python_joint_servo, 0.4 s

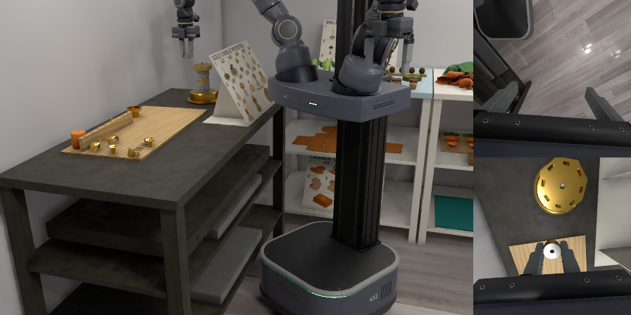R joints 36 20 -37 87 6 58 -102, 238 -625 222, 1 0 -100, -50 86 0, 26. L joints 25 -3 -5 102 -18 71 -31, 311 439 328, 0 0 -100, 9 100 0, 110. Torso joints 584. Base. Camera 1411 1241 581, -57 -74 -35, -79 61 -3
right.servo_j([0.622, 0.343, -0.654, 1.524, 0.107, 1.008, -1.783])
right.gripper.move(0.026)
left.servo_j([0.443, -0.046, -0.091, 1.786, -0.323, 1.239, -0.545])
left.gripper.move(0.110)
torso.move(0.584)
base.move(0.000, 0.000, 0.000)

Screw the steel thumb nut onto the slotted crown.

right.servo_j([0.843, 0.332, -0.636, 1.555, 0.179, 0.970, -2.107])
right.gripper.move(0.018)
